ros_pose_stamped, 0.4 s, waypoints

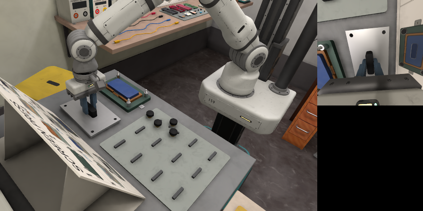R 613 -282 32, -1 0 -100, 100 -7 -1, 20. Camera 943 222 544, -63 -44 -63, -64 76 11
pose: {position: {x: 0.6130, y: -0.2823, z: 0.0319}, orientation: {x: -0.731, y: -0.682, z: 0.001, w: 0.002}}
gripper: {position: 0.0198}

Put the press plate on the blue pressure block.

pose: {position: {x: 0.5989, y: -0.2810, z: 0.0719}, orientation: {x: -0.728, y: -0.686, z: 0.000, w: 0.000}}
gripper: {position: 0.0091}
